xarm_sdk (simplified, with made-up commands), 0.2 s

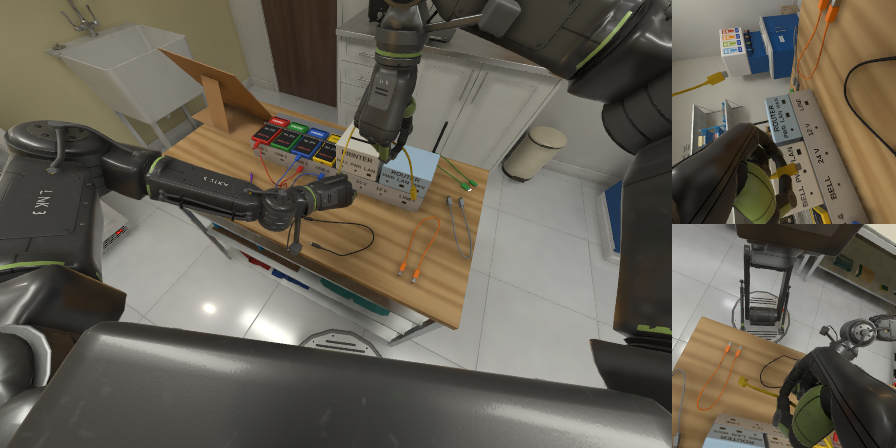R 442 -63 337, 36 -37 -86, -72 47 -51, 0, tips 18 39 107, 19 51 108, 7 45 63, -10 43 56, -22 42 51. L 496 52 154, 85 4 -53, -8 100 -5, 1, tips 17 -34 106, 19 -56 108, 6 -45 63, -10 -42 56, -22 -41 51. Base. Head 7 57. Camera 94 9 603, 54 7 -84, 12 -99 0
right.set_servo_cartesian([441.7, -62.5, 337.4, -149.4, -5.4, -126.0])
right.set_gripper_position(0)
right.move_thumb(18.0, 38.9, 106.9)
right.move_index(19.2, 50.8, 108.2)
right.move_middle(6.9, 44.6, 62.7)
right.move_ring(-9.8, 42.8, 55.7)
right.move_little(-21.8, 41.9, 50.7)
left.set_servo_cartesian([496.1, 51.9, 154.2, -174.7, 58.0, -171.1])
left.set_gripper_position(10)
left.move_thumb(17.5, -34.3, 106.2)
left.move_index(18.7, -55.6, 107.7)
left.move_middle(6.3, -45.3, 63.2)
left.move_ring(-9.9, -42.1, 56.4)
left.move_little(-21.6, -41.4, 51.2)
base.move(0.0, 0.0, 0.0)
head.move(7.0, 56.8)

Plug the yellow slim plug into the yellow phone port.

right.set_servo_cartesian([442.1, -80.8, 313.7, -141.5, -5.0, -115.7])
right.set_gripper_position(4)
right.move_thumb(21.0, 58.9, 92.8)
right.move_index(24.2, 31.8, 93.2)
right.move_middle(6.7, 44.5, 63.1)
right.move_ring(-9.9, 43.0, 55.5)
right.move_little(-21.5, 41.9, 50.7)
left.set_servo_cartesian([496.2, 53.2, 156.8, -173.3, 52.4, -170.4])
left.set_gripper_position(0)
left.move_thumb(20.4, -55.0, 93.1)
left.move_index(22.9, -36.6, 94.1)
left.move_middle(6.3, -44.6, 63.4)
left.move_ring(-10.1, -42.3, 56.1)
left.move_little(-21.3, -41.4, 51.2)
